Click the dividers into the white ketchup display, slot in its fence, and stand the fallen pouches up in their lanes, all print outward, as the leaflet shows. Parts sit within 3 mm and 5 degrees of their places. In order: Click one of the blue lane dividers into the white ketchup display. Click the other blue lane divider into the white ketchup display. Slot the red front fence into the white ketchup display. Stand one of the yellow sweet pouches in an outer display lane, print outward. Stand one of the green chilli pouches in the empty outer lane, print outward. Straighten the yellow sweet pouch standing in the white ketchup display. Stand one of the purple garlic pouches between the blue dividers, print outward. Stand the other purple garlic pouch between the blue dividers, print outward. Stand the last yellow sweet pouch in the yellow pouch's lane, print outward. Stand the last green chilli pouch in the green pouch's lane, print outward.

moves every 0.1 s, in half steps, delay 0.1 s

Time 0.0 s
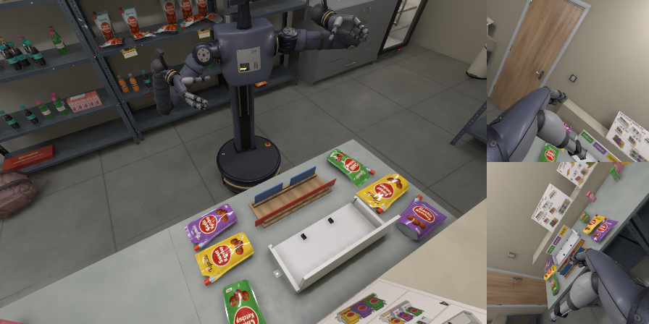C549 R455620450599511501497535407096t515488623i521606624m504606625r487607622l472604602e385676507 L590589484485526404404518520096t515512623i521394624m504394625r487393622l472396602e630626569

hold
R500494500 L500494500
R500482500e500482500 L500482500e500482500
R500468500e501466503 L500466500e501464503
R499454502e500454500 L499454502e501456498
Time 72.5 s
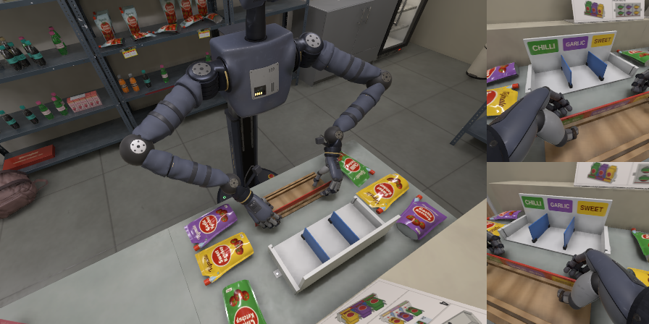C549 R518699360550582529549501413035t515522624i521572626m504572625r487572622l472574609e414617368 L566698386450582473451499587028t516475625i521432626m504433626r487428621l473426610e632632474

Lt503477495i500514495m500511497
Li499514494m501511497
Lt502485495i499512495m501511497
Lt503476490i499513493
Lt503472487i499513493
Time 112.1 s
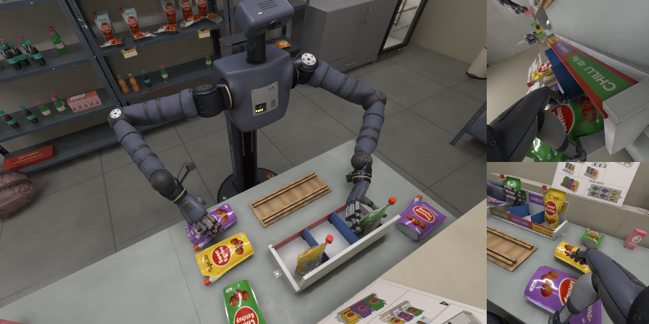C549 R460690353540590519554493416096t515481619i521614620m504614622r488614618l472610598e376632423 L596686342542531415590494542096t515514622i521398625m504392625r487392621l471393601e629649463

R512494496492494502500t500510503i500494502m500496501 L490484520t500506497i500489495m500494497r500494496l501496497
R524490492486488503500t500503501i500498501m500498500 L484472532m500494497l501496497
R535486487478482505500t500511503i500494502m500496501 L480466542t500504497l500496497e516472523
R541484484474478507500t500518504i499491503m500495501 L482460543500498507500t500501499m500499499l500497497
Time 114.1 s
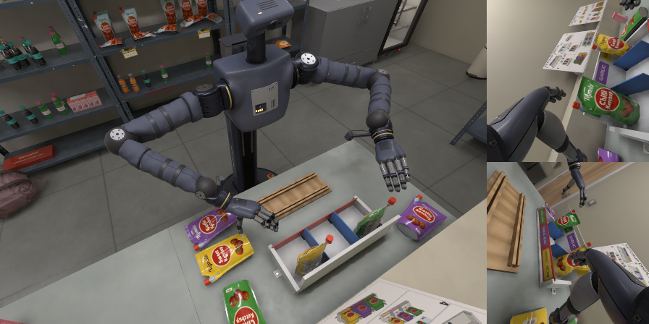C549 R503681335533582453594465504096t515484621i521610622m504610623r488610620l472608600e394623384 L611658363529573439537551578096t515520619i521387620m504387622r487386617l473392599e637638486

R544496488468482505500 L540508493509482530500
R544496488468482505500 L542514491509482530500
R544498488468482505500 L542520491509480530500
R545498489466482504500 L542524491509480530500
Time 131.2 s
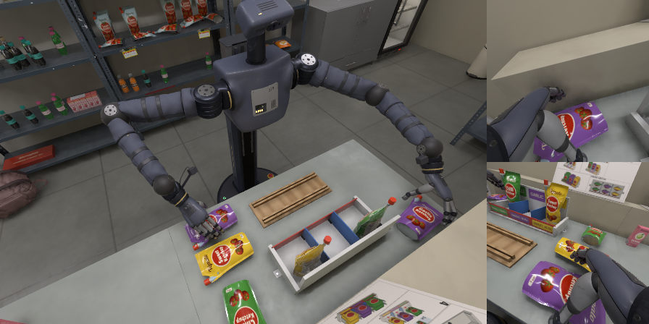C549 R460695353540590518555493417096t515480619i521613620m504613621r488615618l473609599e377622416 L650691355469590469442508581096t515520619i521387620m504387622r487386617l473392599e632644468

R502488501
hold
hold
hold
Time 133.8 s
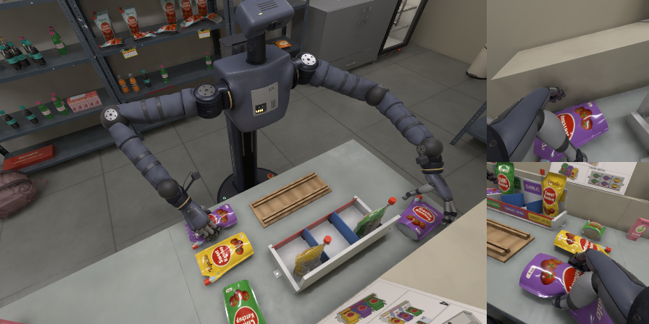C549 R460704353541590516551492414058t519509625i521583626m504581625r488581622l473598606e378622412 L650691355469590469442507581096t515520619i521387620m504387622r487386617l473392599e632644468

Rr499505499
Rm500498500r500507500
Rr500505501
Rr501503501
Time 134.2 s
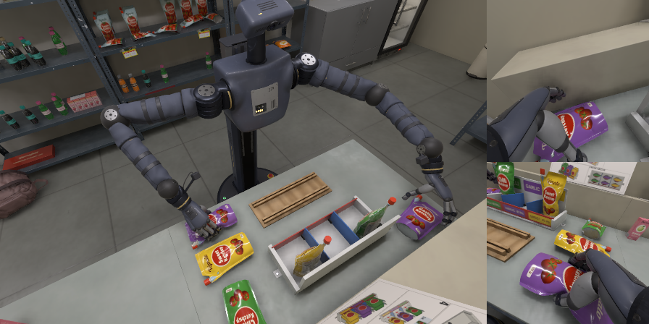C549 R460704353541590517551493414054t520513625i521583626m504580625r487585621l473598605e378622413 L650691355469590469442507581096t515520619i521387620m504387622r487386617l473392599e632644468

hold
Rr501500501
hold
Rr500498501
Rr499498501
R500494500r498497500
R500478500r498497499
R506460499497496501500r499499499
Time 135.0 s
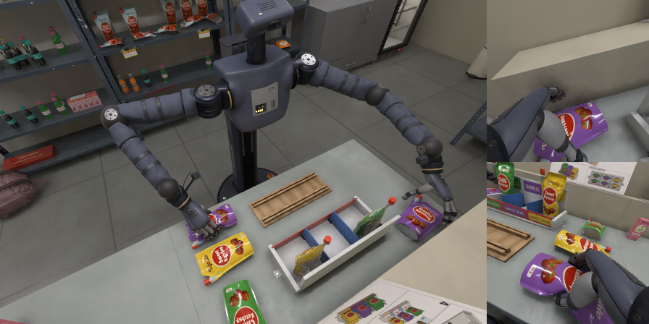C549 R460704353541590517551493414054t520513625i521583626m504580626r487586623l473598605e378622413 L650691355469590469442508581096t515520619i521387620m504387622r487386617l473392599e632644468

R522446500489490502500r500501499
R538444501482484505500r501502500
R550452500477480506500
R556460498474476507500
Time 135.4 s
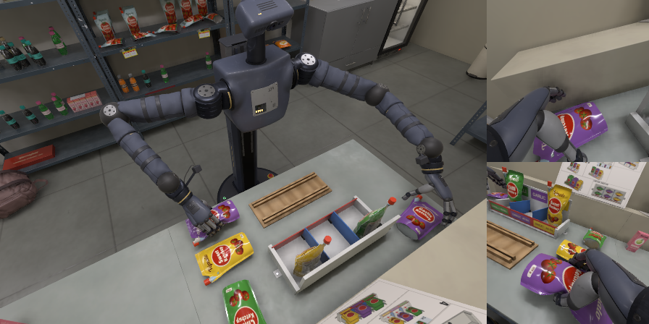C549 R464694353537592513557488419053t519513625i521582626m504580626r487585621l472598606e378621414 L649690355469590469442508581096t515520619i521387620m504387622r487386617l473392599e632644468

R559464498472474506500
R559468498472474506500
R558470500471476507500
R558472500471476507500
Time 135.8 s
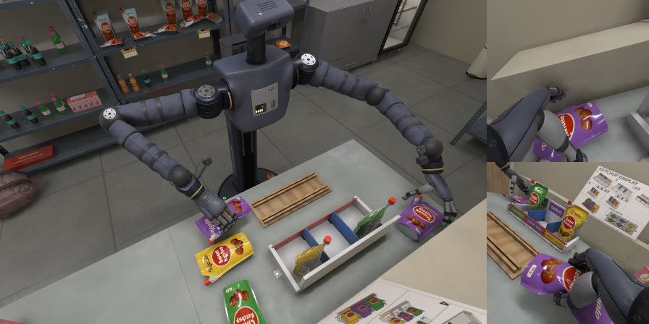C549 R476687352531595500572476435053t519513625i521582626m504580626r487586622l473598606e380621408 L649691355469590469442508581096t515520619i521387620m504387622r487386617l473392599e632644468

R558474500472476506500
R559476501472476506500
R558476500471476507500
R558478502471476507500
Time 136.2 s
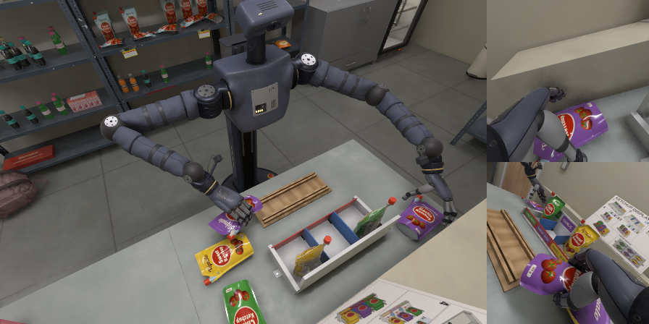C549 R488682351528595485583469455053t520513625i521582626m504580626r487586622l473598606e384624399 L649691355469590469442507581096t515520619i521387620m504387622r487386617l473392599e632644468

R557480504472476506500
R557480504471478505500
R558480502470478506500
R559482505470478506500e536500449
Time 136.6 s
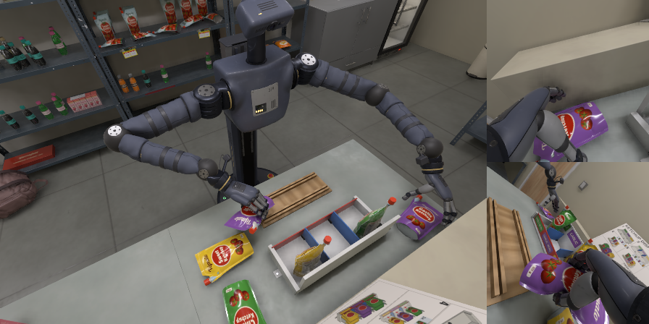C549 R501678351527591470591466477053t520513625i521582626m504580626r487586622l473598606e390626389 L650691355469590469442507581096t515520619i521387620m504387622r487386617l473392599e632644468

R559482505468480505500
R559482505468480505500
R558484507469480504500
R558484507468480505500
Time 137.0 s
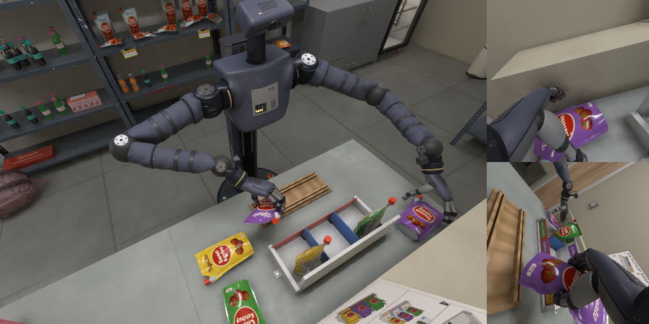C549 R514674351529584453594467500053t521513625i521582626m504580626r487586622l473598606e399626378 L650691355469590469442507581096t515520619i521387620m504387622r487386617l473392599e632644468

R558484507468480505500
R557484504468480505500
R557486504469482504500
R557486504467482503500
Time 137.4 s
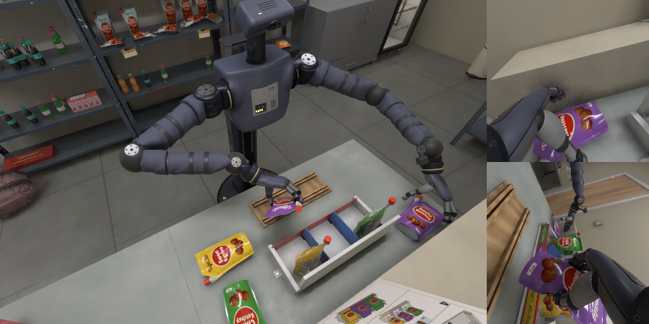C549 R527671351534572440594474522053t521513625i521582626m504580626r487586622l473598606e409628369 L650691355469590469442507581096t515520619i521387620m504387622r487386617l473392599e632644468

R557488504466480504500
R557486501466482504500e553496470
R558488500466482504500
R560490496468482505500
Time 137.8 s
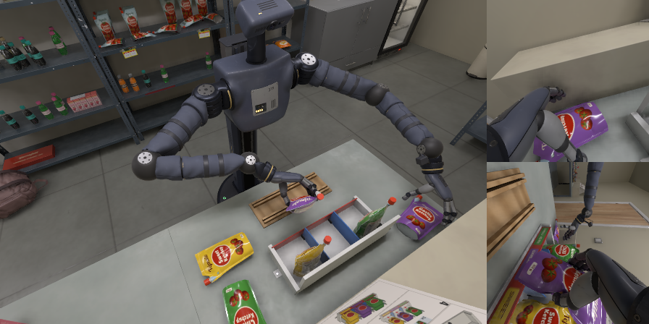C549 R540668351541557429590484540053t522513625i521582626m504580626r487586622l473598606e421629363 L650691355469590469442507581096t515520619i521387620m504387622r487386617l473392599e632644468

R558492492471484505500
R551494488473486504500
R535496490480490501500
R520496494488494500500
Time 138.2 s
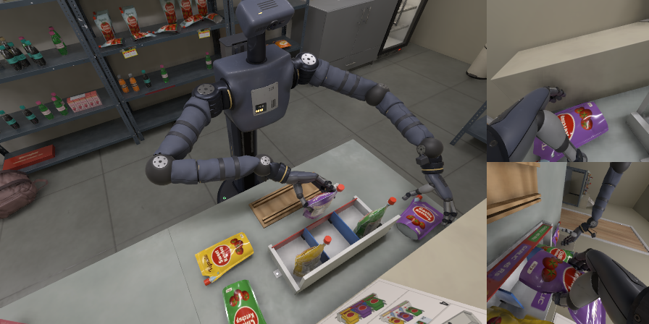C549 R553666349549541423585498552053t522513625i521582626m504580626r487586622l473598606e432629358 L650691355469590469442507581096t515520619i521387620m504387622r487386617l473392599e632644468

R508498498 L499498502
hold
hold
R507504486496498502500 L502520501
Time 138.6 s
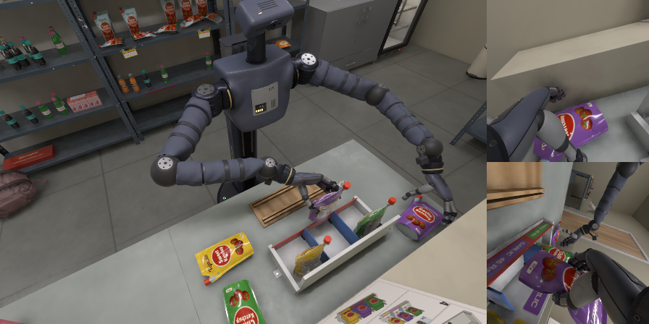C549 R556666348551537422584500555053t522513625i521582626m504580626r487587622l473598606e435629357 L650691355469590469442507581096t515520619i521387620m504387622r487386617l473392599e632644468

R516510468492496502500 L504540501
R527518448489494502500 L503550499
R533528438489494502500 L500548500
R534536436492496502500 L500536500
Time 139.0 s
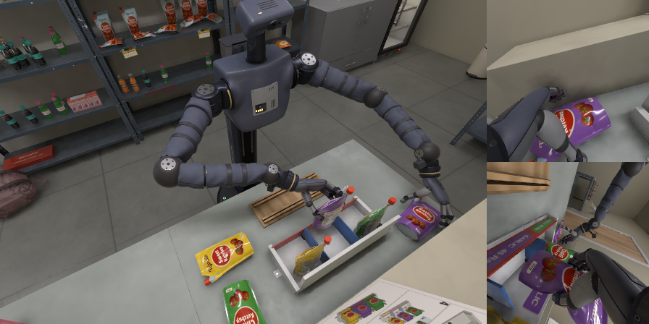C549 R559668342552534422582504557053t522513625i522582626m504580626r487587622l473598606e438630356 L650698355468590469442507581096t515520619i521387620m504387621r487386617l473392599e631647467

R530544443 L499524502
R521546457 L495512508
R515546469 L487508516
R511538483 L482502524e511492527
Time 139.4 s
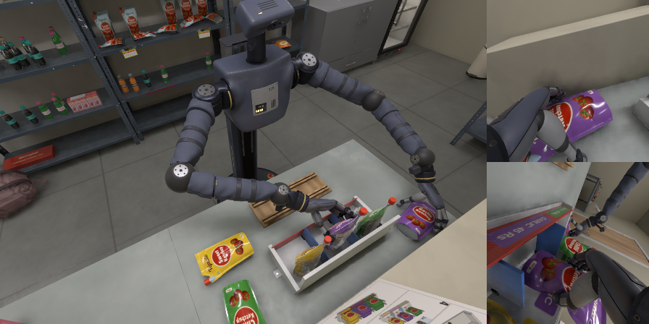C549 R566678329553532422581507558053t522513625i522582626m504580626r487587622l473598606e445637356 L650704356468590469442507581096t515520619i521387620m504387621r487386617l473392599e630650467

R505528492 L479502529
R501522498 L479500532
R497516501 L479500529r501502501
R499508502 L485498519
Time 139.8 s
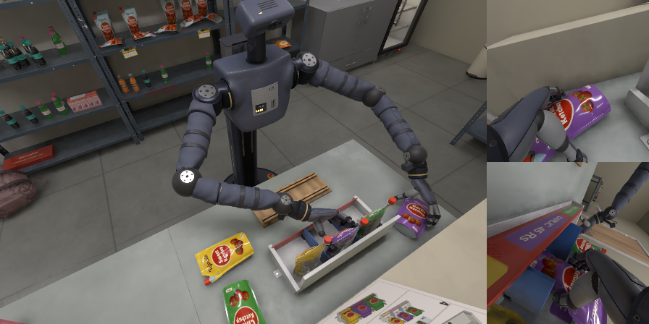C549 R568685326553532422581507558053t522513625i522582626m504580626r487587622l473598606e447643357 L646704361469590469442508581096t515520619i521386620m504385621r487385617l473392599e632649474

R499502502 Lm500502500
L505496492i500502500
L514488478
L518478473m500502500
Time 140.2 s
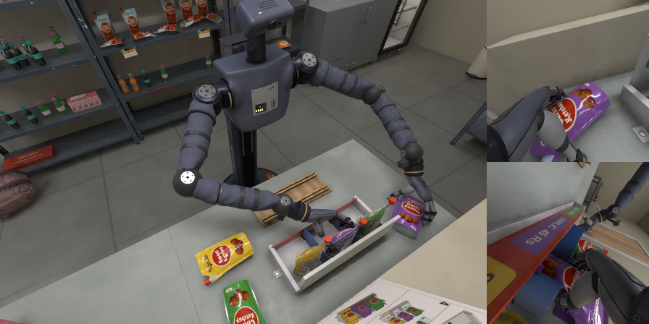C549 R568686326553532422581507558053t521514625i521582626m504580626r487587622l473598606e447644357 L645704363469590469442508581096t515520619i521387620m504386621r488386618l473392599e633649476

L519470474i500499500m500500501r500499500
L515472481500500500500m500499500
L508480488
L503488495
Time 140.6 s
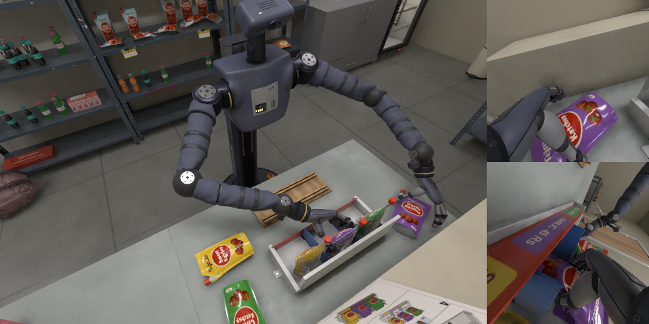C549 R568686326553532422581507558053t521514625i521582626m504580626r487587622l473598606e447644357 L648699358468590469442507581096t515520619i521387620m504387621r488386618l473392599e632647470

L501494498
hold
hold
hold
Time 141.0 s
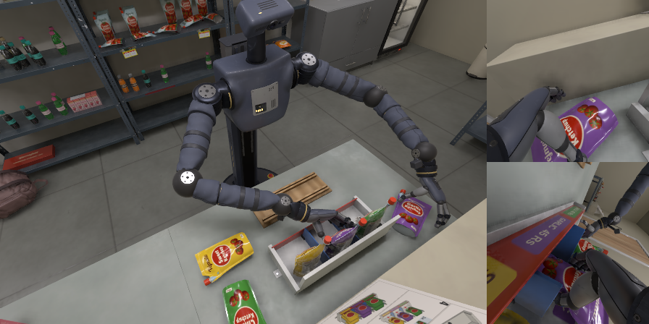C549 R568686326553532422581507558053t521514625i521582626m504580626r487587622l473598606e447644357 L649697357468590469442507581096t515520619i521387620m504386621r488385618l473392599e632647469

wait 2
L495500504500492500500
L490500505500482500500
L484500506500474500500
L481504507500470500500
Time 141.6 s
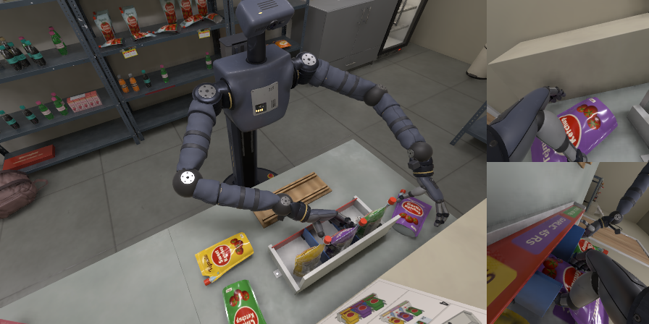C549 R568686326553532422581507558053t521514625i521582626m504580626r487587622l473598606e447644357 L648697357471590466435507575096t515520619i521387620m504386621r488385618l473392599e632646471

L486516507500476500500e502502508
L492528505500484500500e497510501
L497530501e495514497
L497526501
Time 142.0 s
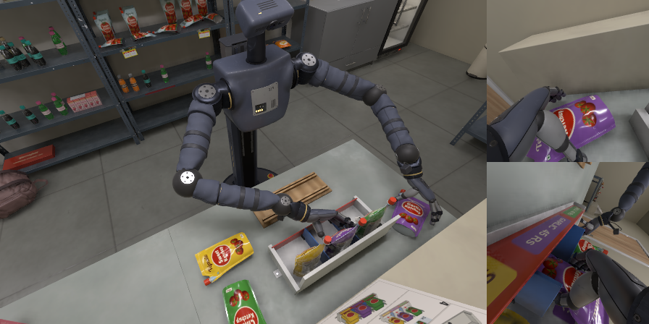C549 R568686326553532422581507558053t521514625i521582626m504580626r487587622l473598606e447644357 L645702358477590462424507564096t515520619i521387620m504386621r488385618l473392599e632648473

L500514500
hold
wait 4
Lt499501500i500506503m500509504r500508504l499504503
Lt500492504i501515505m500515503r499515504l499509506
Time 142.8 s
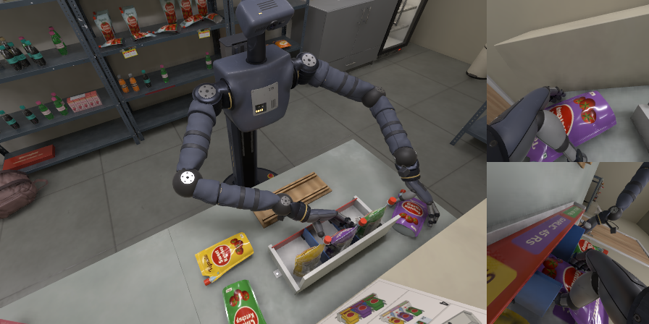C549 R568686326553532422581507558053t521514625i521582626m504580626r487587622l473598606e447644357 L645704358477590462424507564096t515520619i521387620m504386621r488385618l473392599e632649472

Lt501488504i501515504m500515502r499515504
Lt503483505i501515504m500515501r499514503
Lt503481504i500515502m500513501r500511501
Lt503483503i499515501m500512501r500509500
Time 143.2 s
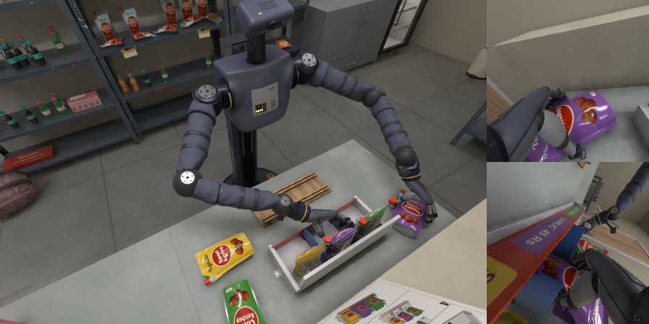C549 R568686326553532422581507558052t520514625i521582626m504580626r487587622l473598606e447644357 L645704358477590462424507564089t516508623i522403625m504405624r487403623l472400605e632649472

Lt502483502i499513501m500512501r500507500
Lt502484501i500511500m500511501r501508499
Lt502483499i500510499m500509500r501508499
Lt502484499i500508499r501507499
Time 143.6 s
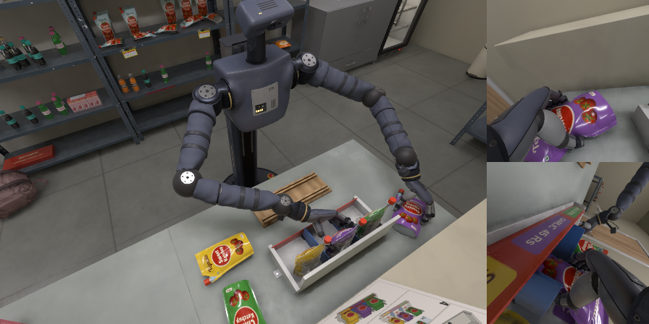C549 R568686326553532422581507558052t520514625i521582626m504580626r487587622l473598606e447644357 L645704358477590462424508565066t518496626i521414626m504416626r487409623l472400605e632649472

Li500507499r500504499
Lr500501500
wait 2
L498498499
hold
Lr499501500
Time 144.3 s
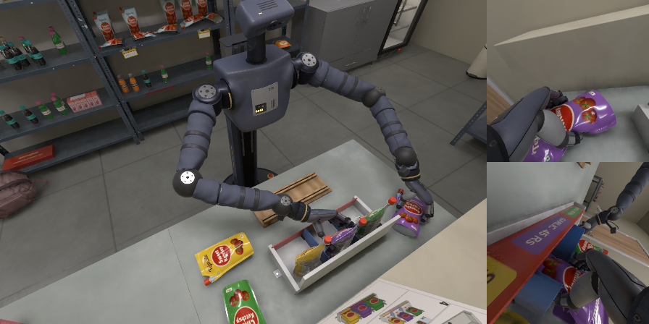C549 R568686326553532422581507558052t520514625i521582626m504580626r487587622l473598606e447644357 L645704358477590462424507565054t519488625i521418625m504420626r488413622l472401605e632649472

Lr500501500
Lr500501500
hold
Rt497484500i499511500m500512500r500511500l499507496
Rt496481500i499504501m500515501r500512499
Rt496481499i499503501m500515501r500511499l499507496
Rt496484497i500501501m500516499r500508500l499506497
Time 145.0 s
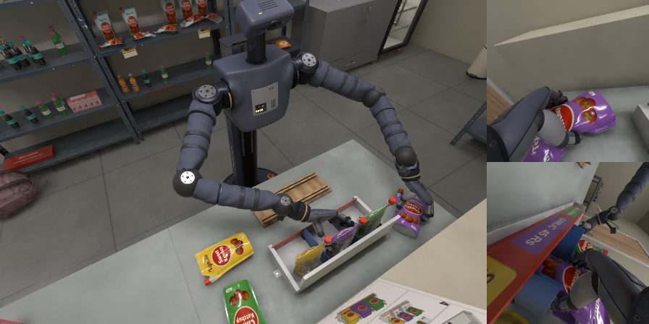C549 R568686326553532422581507558078t518498625i521590626m504592627r487597621l472601604e447644357 L645704358477590462424507564054t519488625i521418625m504420626r488413622l472401605e632649472

Ri500503500m500515498r500505500
Ri500504500r500505500
Ri500504500r500505500
hold
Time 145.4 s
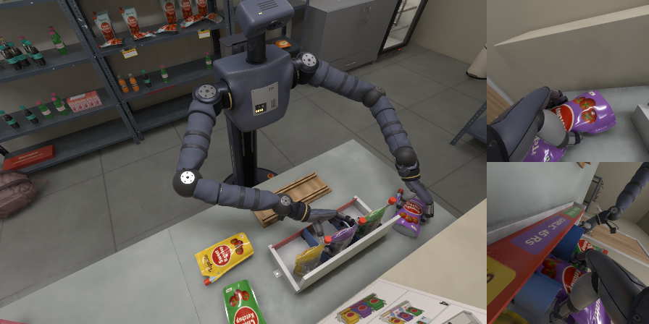C549 R568686326553532422581507558096t515486622i521594626m504608625r487604621l471606601e447644357 L645704358477590462424507564054t519488625i521418625m504420626r488413622l472401605e632649472

Ri500503500r500503500
Ri500504499m500501500
Ri500505499
Ri500505499
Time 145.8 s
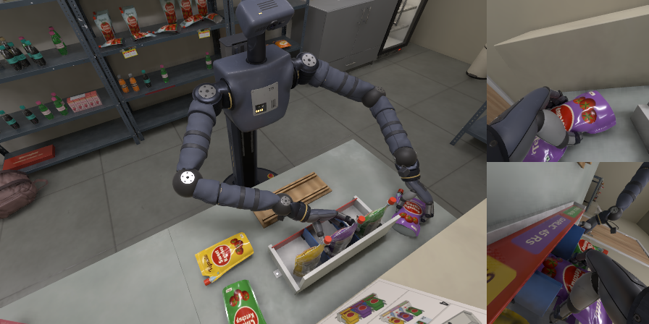C549 R568686326553532422581507558096t515485622i521598626m504609625r487608621l471607601e447644357 L645704358477590462424507564054t519488625i521418625m504420626r488413622l472401605e632649472

hold
Ri500502499
hold
hold
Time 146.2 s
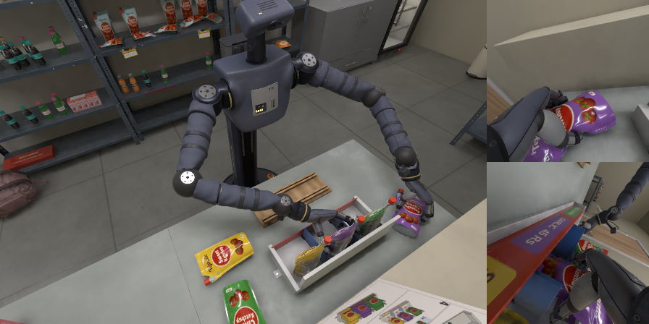C549 R568686326553532422581507558096t514485622i521602626m504610625r487608621l471607601e447644357 L645704358477590462424507564054t519488625i521418625m504420626r488413622l472401605e632649472

R491488513i500509497m500500499r500502498l501501499
R484478528t501494497i500515494m500504497r500506496l501505497
R478468538i500513495m500504497
R474466543503500499500t500496497i500509495e472470499
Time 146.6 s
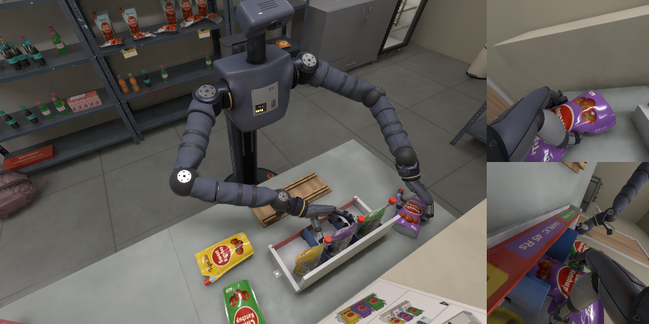C549 R566683330553532422581507558096t515483621i521609623m504612623r487611619l472610599e445643357 L645704358477590462424507565054t519488625i521418625m504420626r488413622l472401605e632649472

R460478543513500499500e462476504
R449496538524498496500e446484510
R447508523529494495500i501503498
R451512502532492495500
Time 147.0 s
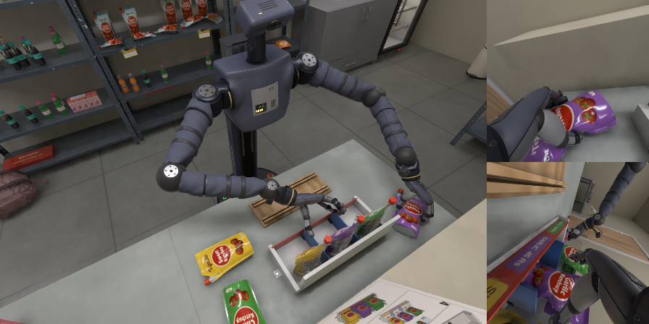C549 R555681339555542428580496560096t515481619i521612621m504614622r487614617l472610598e433637359 L645704358477590462424507565054t520488625i521418625m504420626r488413622l472401605e632649472

R457516489534490496500
R458518484534488496500
R460518484530486494500
R464520481526486493500
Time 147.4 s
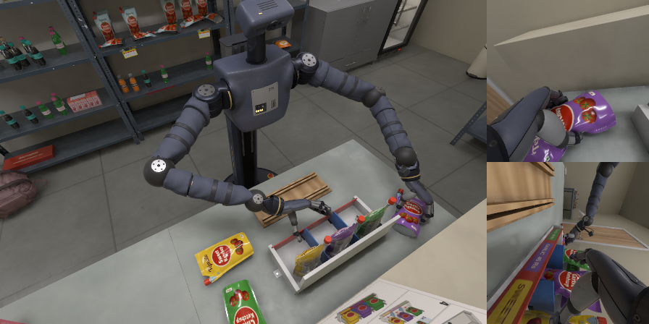C549 R547684338562554443575481563096t515481619i521612622m504614622r487614617l472610598e427634360 L645704358477590462424507564054t520488625i521418625m504420626r488413622l472401605e632649472

R475520484520490494500
R486518488512494496500
R493510496
R498504499
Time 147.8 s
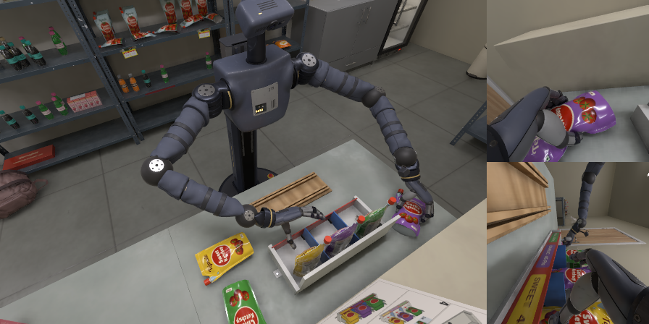C549 R543688335568558455570470565096t515481619i521612622m504614622r487614617l472610598e425634361 L645704358477590462424507564054t520488625i521418625m504420626r488413622l472401605e632649472

R498502499500500500500
hold
hold
hold
R498504492507496500500
